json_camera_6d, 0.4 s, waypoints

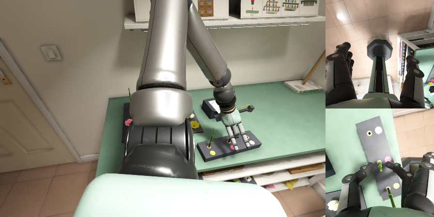R 329 107 688, 42 72 56, 1 61 -79, 26, tips 0 -23 145, 23 99 132, 0 21 146, -23 101 131. L -434 292 136, 0 76 65, 7 -65 76, 126, tips 0 76 145, 23 -74 147, 0 -74 147, -23 -74 147. Base. Head -86 41. Camera 644, 0 -76 -65
{"right": {"position": [0.329, 0.107, 0.688], "rotation": [0.909, -0.339, -0.243, 0.015, 0.609, -0.793], "gripper": 0.026, "thumb": [0.000, -0.023, 0.145], "index": [0.023, 0.099, 0.132], "middle": [0.000, 0.021, 0.146], "ring": [-0.023, 0.101, 0.131]}, "left": {"position": [-0.434, 0.292, 0.136], "rotation": [-0.997, -0.047, 0.056, 0.073, -0.651, 0.756], "gripper": 0.126, "thumb": [0.000, 0.076, 0.145], "index": [0.023, -0.074, 0.147], "middle": [0.000, -0.074, 0.147], "ring": [-0.023, -0.074, 0.147]}, "base": [0.000, 0.000, 0.000], "head": [-1.498, 0.710]}

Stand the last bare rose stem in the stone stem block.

{"right": {"position": [0.263, 0.063, 0.668], "rotation": [0.909, -0.339, -0.243, 0.015, 0.609, -0.793], "gripper": 0.026, "thumb": [0.000, -0.023, 0.145], "index": [0.023, 0.104, 0.127], "middle": [0.000, 0.021, 0.146], "ring": [-0.023, 0.103, 0.129]}, "left": {"position": [-0.434, 0.292, 0.135], "rotation": [-0.997, -0.046, 0.056, 0.073, -0.651, 0.756], "gripper": 0.126, "thumb": [0.000, 0.076, 0.145], "index": [0.023, -0.074, 0.147], "middle": [0.000, -0.074, 0.147], "ring": [-0.023, -0.074, 0.147]}, "base": [0.000, 0.000, 0.001], "head": [-1.498, 0.710]}
